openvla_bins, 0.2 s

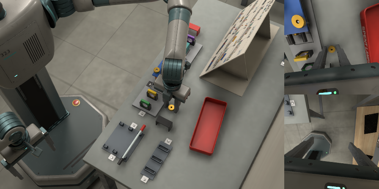R -357 225 1258, 5 51 86, -69 63 -34, 128. L 117 50 1487, 5 52 85, 85 43 -31, 34. Base. Camera 2198, -5 -51 -86

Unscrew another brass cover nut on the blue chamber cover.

128 128 128 128 128 128 255 127 120 117 128 129 130 69 128 128 128
